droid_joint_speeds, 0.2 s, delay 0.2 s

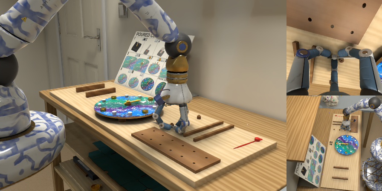R joints 25 36 0 100 0 44 -101, 490 -199 18, -1 0 -100, 24 97 0, 21, tips 0 -19 132, 16 9 132, -15 9 133. Torso joints 490. Base. Camera -52 -783 355, 57 78 -28, 81 -59 -1

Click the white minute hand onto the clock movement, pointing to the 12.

[0.00, 0.00, 0.00, 0.00, 0.00, 0.00, 0.00, 0.93, 0.000, 0.006, 0.000, 0.000, 0.000, 0.000, 0.008, -0.002, 0.001, 0.000, 0.000, 0.000, 0.00]
